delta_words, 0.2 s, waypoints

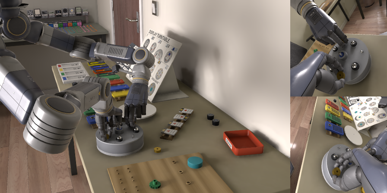R -143 532 1015, 0 100 -1, 15 1 99, 15, tips 15 33 123, 24 64 125, 6 62 124, -9 40 58, -21 40 53. L -55 532 1117, 0 100 1, 25 0 97, 15, tips 15 -32 124, 24 -63 125, 6 -62 124, -10 -41 58, -21 -40 53. Base. Camera 596, -1 36 93, 100 2 0

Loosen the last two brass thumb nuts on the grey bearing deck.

R right 1 up 1 away 1 ccw 20 close 15t501515495i499492498m500493497r500501499l500500500 L away 1 ccw 19 close 15t501486496i499509497m500506498r500499498l500499498 B500500500
